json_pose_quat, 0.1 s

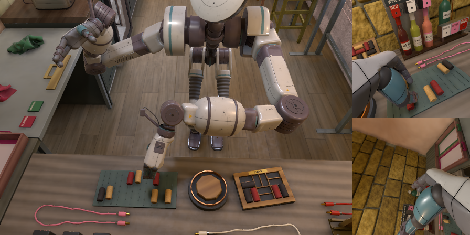R 527 -486 455, 92 37 15, 40 -86 -32, 119, tips 21 -14 152, 30 130 154, 6 130 155. L 780 -237 94, 7 -30 -95, -100 2 -8, 13, tips 21 -34 153, 23 -82 155, 9 -54 93. Base. Camera 1211 -49 981, -61 -9 -78, -10 99 -4
{"right": {"position": [0.527, -0.486, 0.455], "rotation": [0.265, -0.651, -0.019, -0.711], "gripper": 0.119, "thumb": [0.021, -0.014, 0.152], "index": [0.030, 0.130, 0.154], "middle": [0.006, 0.130, 0.155]}, "left": {"position": [0.780, -0.237, 0.094], "rotation": [0.078, 0.687, -0.710, 0.132], "gripper": 0.013, "thumb": [0.021, -0.034, 0.153], "index": [0.023, -0.082, 0.155], "middle": [0.009, -0.054, 0.093]}, "base": [0.000, 0.000, 0.000]}

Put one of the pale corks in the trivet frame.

{"right": {"position": [0.526, -0.485, 0.455], "rotation": [0.265, -0.650, -0.020, -0.711]}, "left": {"position": [0.778, -0.266, 0.089], "rotation": [0.103, 0.719, -0.674, 0.134]}}
